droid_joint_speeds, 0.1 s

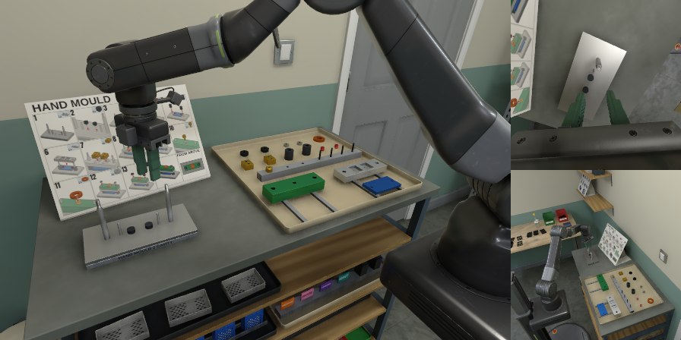R joints -54 56 49 0 75 116, 504 505 172, 0 1 -100, -88 -47 0, 32. Torso joints 539. Base. Camera -113 575 499, 77 -42 -48, -46 -89 3

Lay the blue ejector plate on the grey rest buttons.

[0.20, -0.38, 0.85, 0.01, -0.47, -0.04, 0.37, 0.000, 0.000, 0.000, 0.00]
